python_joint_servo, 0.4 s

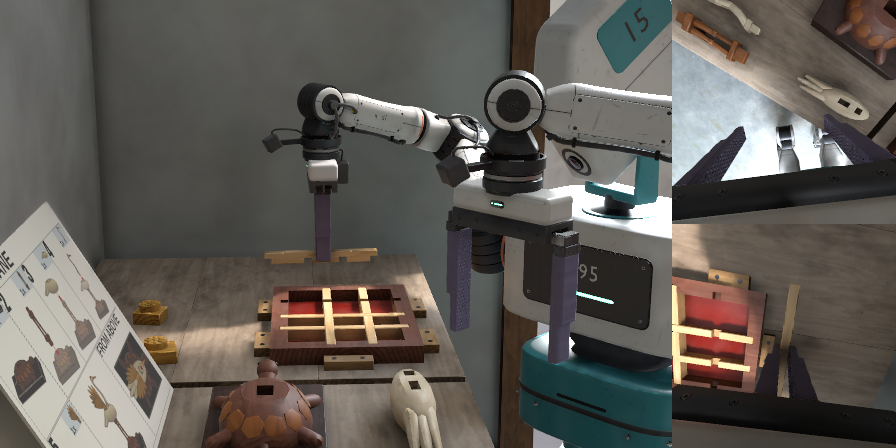R joints 65 135 -44 115 -62 107 30, 144 -533 852, -1 0 -100, -63 -78 1, 13. L joints 141 20 -112 80 -44 97 -126, 429 98 936, 0 0 -100, 0 -100 0, 128. Torso joints 92. Base. Camera 1332 816 1342, -65 -72 -24, -74 67 -1
right.servo_j([1.131, 2.352, -0.764, 1.999, -1.076, 1.864, 0.521])
right.gripper.move(0.013)
left.servo_j([2.455, 0.349, -1.953, 1.404, -0.765, 1.700, -2.197])
left.gripper.move(0.128)
torso.move(0.092)
base.move(0.000, 0.000, 0.000)

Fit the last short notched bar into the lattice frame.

right.servo_j([0.957, 2.279, -0.541, 2.146, -0.913, 1.792, 0.837])
right.gripper.move(0.000)
left.servo_j([2.455, 0.351, -1.953, 1.408, -0.766, 1.697, -2.196])
torso.move(0.093)
